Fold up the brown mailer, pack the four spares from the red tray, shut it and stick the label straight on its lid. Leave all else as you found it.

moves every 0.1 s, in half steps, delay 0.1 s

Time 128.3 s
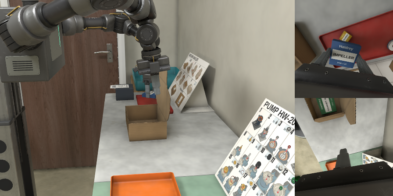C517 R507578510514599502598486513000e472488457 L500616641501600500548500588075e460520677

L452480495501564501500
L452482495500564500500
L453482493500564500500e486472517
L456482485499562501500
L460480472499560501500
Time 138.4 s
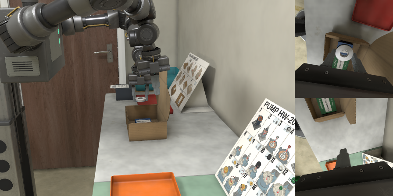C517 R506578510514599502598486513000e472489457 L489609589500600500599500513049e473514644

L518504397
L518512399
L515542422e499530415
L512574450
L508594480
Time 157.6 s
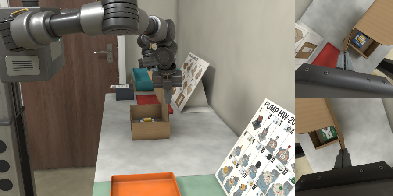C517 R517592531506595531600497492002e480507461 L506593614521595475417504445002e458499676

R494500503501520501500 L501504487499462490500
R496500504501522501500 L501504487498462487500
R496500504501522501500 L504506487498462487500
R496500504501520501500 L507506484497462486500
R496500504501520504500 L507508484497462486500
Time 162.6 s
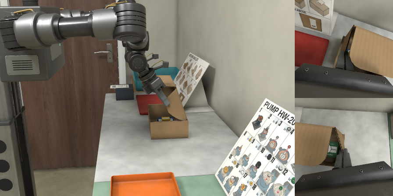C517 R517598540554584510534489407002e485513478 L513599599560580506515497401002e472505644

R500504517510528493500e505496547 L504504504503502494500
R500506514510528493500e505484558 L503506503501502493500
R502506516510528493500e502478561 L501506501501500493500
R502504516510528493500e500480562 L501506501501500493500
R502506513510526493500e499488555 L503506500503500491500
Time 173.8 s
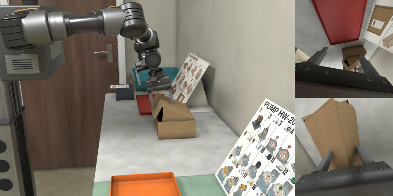C517 R514609573520598501402520493076e484513521 L501600640516587454595474484105e436515702

L562522412502478524500e593508406
L560528410506480520500e586516399
L557534410509484517500e581520395
L556534412507486516500e574522388
L546540422507488513500e556530395
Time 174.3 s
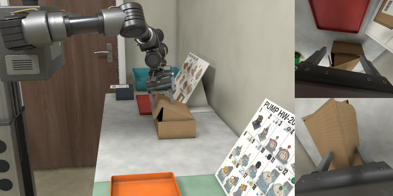C517 R514609573520598501402520493076e484513521 L517607616505591459600495502105e461518676

Re499498501 L532548442504490507500e536536421
L515552467e521538453
L507538490e506522480
L500528500e500518494
hold
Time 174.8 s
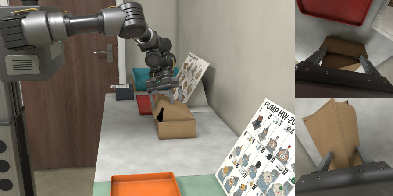C517 R515609573520598501402520494076e484512521 L523618605503592462600500507105e469526658

hold
hold
R503500500500500497497 L499510501
R504494499501500490500 L499514501
R504490499503498486495 L499516501
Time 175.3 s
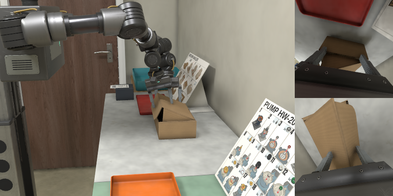C517 R514609573522598501403522493074e484512521 L523618605503592461600500507104e469526657

R507488499503498486500
R508490500503500486495
R513490501501500487500
R513490501501500487496
R513490501501500487500
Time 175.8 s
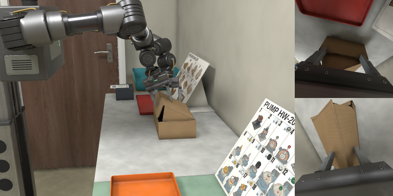C517 R516605573534594503406534493060e484510519 L523618605503592461600500507104e469527657

R516492501500500489496
R513494501500500492500
R510498501500500494500
R508500500501500496500
hold
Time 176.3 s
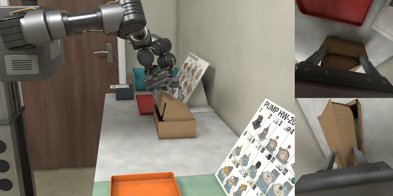C517 R518603573541591503409541493057e484508519 L523618605503592461600500507104e469527657

hold
R504506501
R503516500500500497500
R500528500499500496503
R497534500
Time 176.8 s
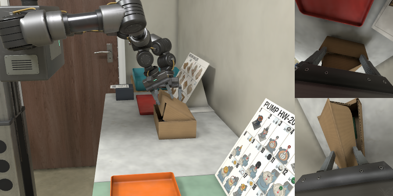C517 R518605573543590504410543494056e484509519 L523618605503592461600500507104e469527657

R497532500500500503511
R492530500500500514500
R487530499499500527505
R486530497497500534500e500514503
R486528497496500538500
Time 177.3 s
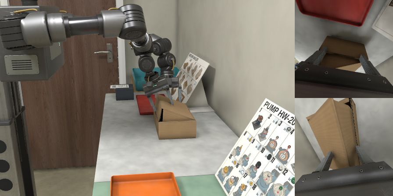C517 R515612573532595503406532493073e484514520 L523618605503592461600500507104e469527657

R490524499496500541500
R492520500497500540500 L499510504504500499497
R496518501499500530500 L496474516504502496500
R499518501499500518500 L489438531501508490478
R499512501499500510500 L471428553497520475500
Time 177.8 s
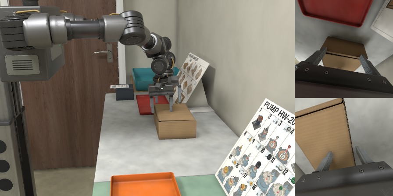C517 R513617573502600501400502493073e483520524 L522615607504592462600499506105e469525659

R497508500 L450448568494534460461
L440466578493540453500
L441470577491540452469e396490628
L440472575491542452500e388496617
L440472575493542453481e383506601
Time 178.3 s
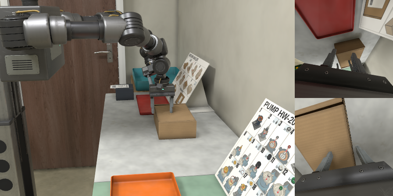C517 R513618573500600500400500493073e483521526 L511603624522586454592466480048e450517690

L440478581494536458500e380510587
L440482584493530462500e380508573
L438490582496524470500
L440496584498518479500
L441500585500512483500
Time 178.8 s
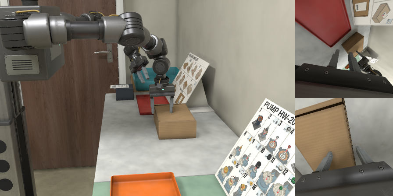C517 R513618573501600500400501493073e483521526 L492597648536571440561433458029e419519713

L441500585500510483497
L440502587501510484500
L440502587500510486500
L441502585500510486500
L441502585501510484500
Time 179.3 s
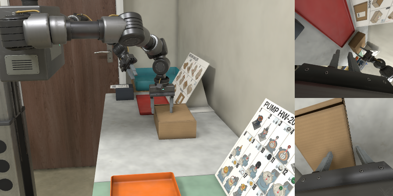C517 R513618573501600500400501493073e483521526 L476597671541566437546425452026e393522720

L440502587501508484500
L440502587500508486500
L438504585498508484500
L438508580496504482500
L435518566489496480500
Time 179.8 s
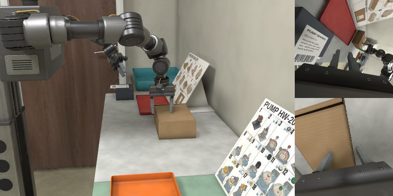C517 R513618573501600500400501493073e483521526 L460597694546559433531419450026e374524721

L437526550481488479500
L442530533479482482500
L451530522477482483500
L469526517484484487500e509508503
L482518510491488492500e545496508
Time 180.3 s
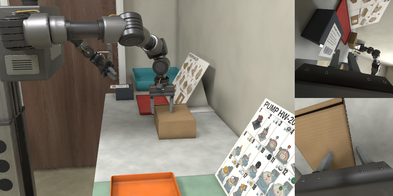C517 R513618573501600500400501493073e483521526 L445604705562538432521408468026e362527719

L486510500491492494500e564502509
L489506500491494494500e568516505
L489506497491494494500
L490504496490494493500
L490504496490494493500e528542494
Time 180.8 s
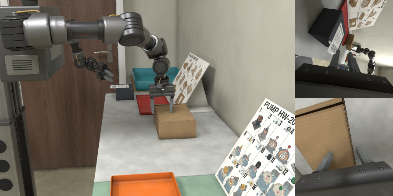C517 R513618573501600500400501493073e483521526 L440607706568531434519405475026e376530720

L490506496490494493500e504542493
L491508497491494494500e489540494
L490510499491494494500e480536492
L492510500493494496500e479532493
L489510503493494496500e473530490
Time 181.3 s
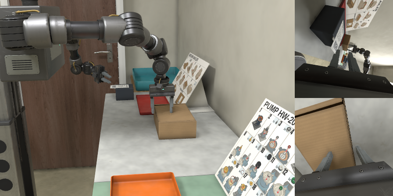C517 R513618573501600500400501493073e483521526 L437609705573523435516403483026e378540719

L489508503493494496500e467530490
L487510502493494496500e466530489
L489508503494492494500e466530489
L482514504490490493500e456550479
L475518506484488490500e439574462
